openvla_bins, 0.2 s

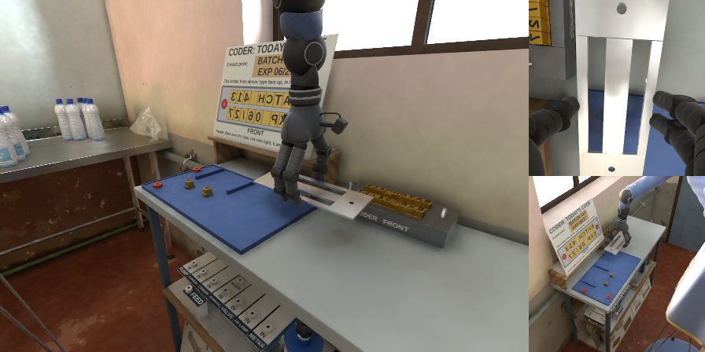R 91 19 583, 8 90 44, -68 37 -64, 87, tips 0 -57 177, 15 52 178, -15 52 178. Base. Camera 320, -2 -93 -36

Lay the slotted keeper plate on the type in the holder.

162 133 112 129 132 126 120 128 128 128 128 128 128 128 128 128 128 128 128
